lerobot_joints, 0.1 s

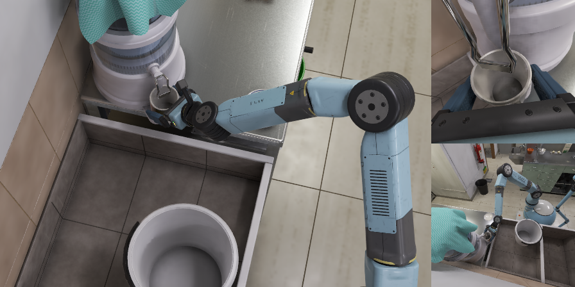R joints -16 49 53 109 -140 27 -70, 610 662 84, 38 72 -57, 88 -47 0, 94. Camera -175 348 1649, 41 8 -91, 24 -97 2
{"j1.pos": -16.0, "j2.pos": 48.9, "j3.pos": 53.3, "j4.pos": 108.6, "j5.pos": -140.2, "j6.pos": 27.4, "j7.pos": -70.3, "grip.pos": 100}

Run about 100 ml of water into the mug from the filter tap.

{"j1.pos": -15.0, "j2.pos": 49.3, "j3.pos": 55.0, "j4.pos": 109.3, "j5.pos": -142.4, "j6.pos": 30.0, "j7.pos": -68.6, "grip.pos": 100}
